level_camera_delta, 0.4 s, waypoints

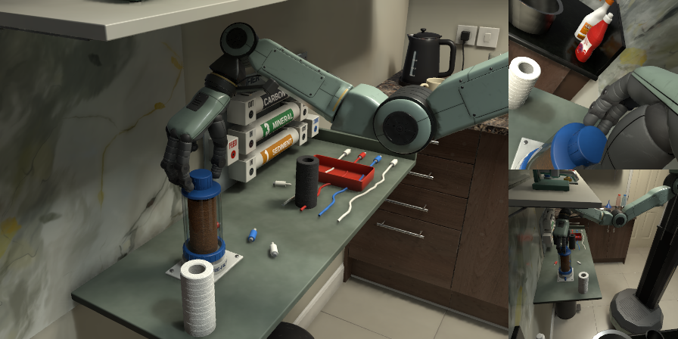R -106 435 908, 0 100 0, -76 0 -65, 50, tips 20 21 149, 31 90 150, 8 90 150, -13 49 72. Camera 646, 0 42 91, 100 0 0

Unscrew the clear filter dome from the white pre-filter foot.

R501500500500568500499t500501500i500501500m500501500r500499508
